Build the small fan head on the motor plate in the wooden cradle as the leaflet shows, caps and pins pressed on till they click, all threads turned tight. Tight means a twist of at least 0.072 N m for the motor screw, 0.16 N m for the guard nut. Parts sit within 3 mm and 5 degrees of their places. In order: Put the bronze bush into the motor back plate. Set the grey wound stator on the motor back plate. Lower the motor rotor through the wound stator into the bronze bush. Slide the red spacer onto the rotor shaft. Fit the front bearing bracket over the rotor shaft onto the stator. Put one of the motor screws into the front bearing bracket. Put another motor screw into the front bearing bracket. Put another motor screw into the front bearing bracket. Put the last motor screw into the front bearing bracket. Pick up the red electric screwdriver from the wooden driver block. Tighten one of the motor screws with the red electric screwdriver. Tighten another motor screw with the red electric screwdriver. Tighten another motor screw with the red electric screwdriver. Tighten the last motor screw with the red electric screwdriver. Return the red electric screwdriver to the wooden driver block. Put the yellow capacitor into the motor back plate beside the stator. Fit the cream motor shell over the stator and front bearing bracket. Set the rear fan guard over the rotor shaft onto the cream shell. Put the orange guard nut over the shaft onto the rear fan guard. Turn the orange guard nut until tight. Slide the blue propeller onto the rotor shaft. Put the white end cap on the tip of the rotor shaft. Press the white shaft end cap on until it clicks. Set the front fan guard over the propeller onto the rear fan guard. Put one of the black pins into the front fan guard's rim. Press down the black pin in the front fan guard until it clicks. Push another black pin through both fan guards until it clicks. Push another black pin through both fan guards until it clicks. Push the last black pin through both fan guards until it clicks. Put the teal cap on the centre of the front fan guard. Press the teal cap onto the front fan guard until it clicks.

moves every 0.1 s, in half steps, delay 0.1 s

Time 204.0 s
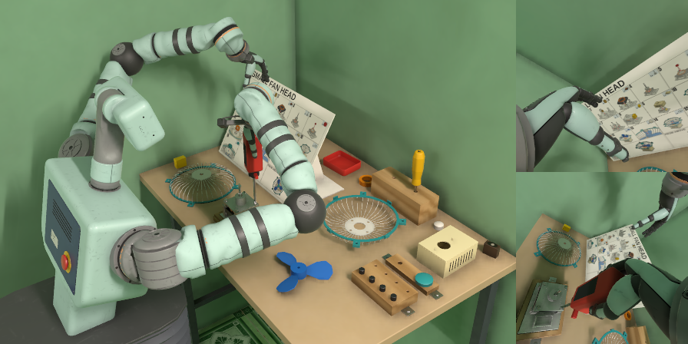C533 R490694575497600498500502600035t504515604i522560605m507564605e518686493 L493677634500600500440500420080t513510603i518411604m503410605e406650626

R502508501
Rt518532490m497480493
hold
R502506499t520532490
hold
R501506498t521533489
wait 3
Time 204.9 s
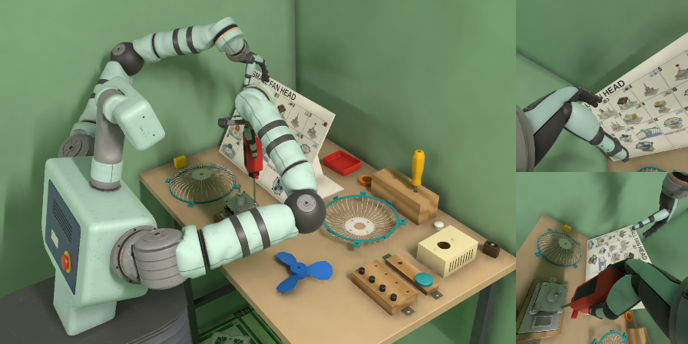C533 R490694575497600498500502600035t506514604i522560605m507564605e518686494 L493677634500600500440500420080t513510603i518411604m503410605e406650626

hold
hold
Ri496487497
hold
hold
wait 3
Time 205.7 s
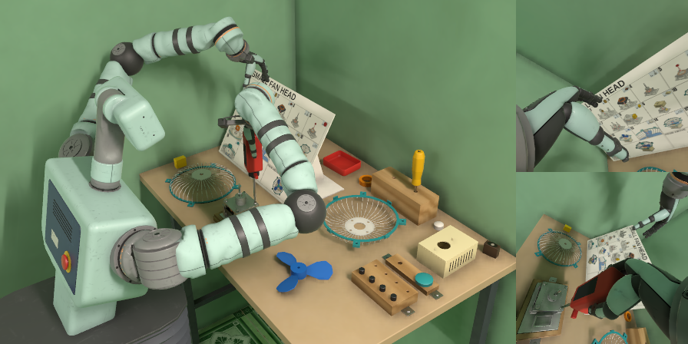C533 R490694575498600498500502600036t507514604i520561605m507564605e518686494 L493676634500600500440500420080t513510603i518411604m503410605e406650626

hold
R501508498
hold
hold
R502506499
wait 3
R501504498t520533488i497486496m497480493
R501500498
R501498498
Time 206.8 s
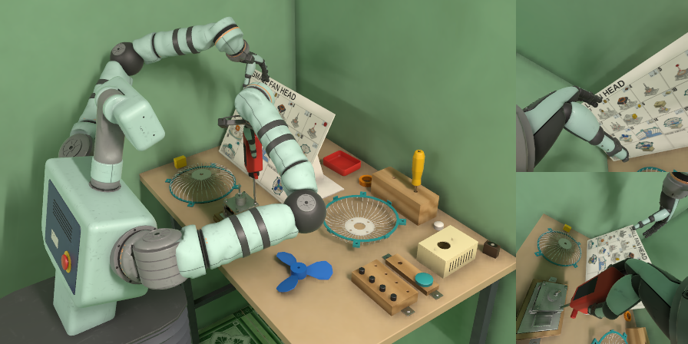C533 R490694575498600498500502600036t508514604i520561605m507564605e518685494 L493677634500600500440500420080t513510603i518411604m503410605e406650626

R501496498
R501496498500500500500
R501496498500490500500
R500496500501480498500
R498496499501474498500m498482494
